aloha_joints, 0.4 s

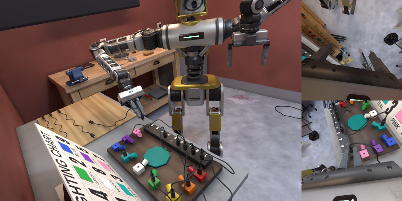R joints 74 81 -96 128 -112 29 9, 415 -215 111, 51 50 -70, 70 -72 0, 11. L joints -12 128 34 140 -53 73 -120, 262 219 260, 0 0 -100, 0 100 0, 110. Torso joints 465. Base. Camera 1038 44 524, -84 -27 -47, -23 96 -15
[-0.217, 2.226, 0.592, 2.441, -0.922, 1.275, -2.101, 1.00, 1.293, 1.417, -1.672, 2.228, -1.954, 0.513, 0.155, 0.10, 0.465, 0.000, 0.000, 0.000]

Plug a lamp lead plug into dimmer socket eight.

[-0.217, 2.226, 0.592, 2.441, -0.922, 1.275, -2.100, 1.00, 1.271, 1.319, -1.650, 2.214, -2.087, 0.554, 0.307, 0.00, 0.465, 0.000, 0.000, 0.000]
